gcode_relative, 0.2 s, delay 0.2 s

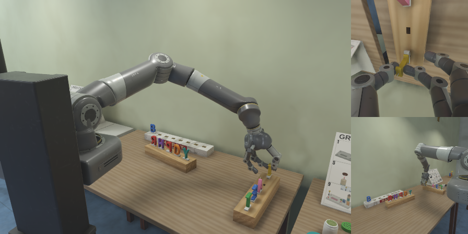R 563 -537 107, 17 -32 -93, 26 93 -27, 6, tips 0 -33 176, 30 39 178, 0 -4 170, -30 38 178. Camera -528 -602 680, 86 39 -32, 41 -91 -2

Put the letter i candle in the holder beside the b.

G91 G1 X11.0 Y28.1 Z18.1 A-0.1 B0.0 C2.8 S0.0
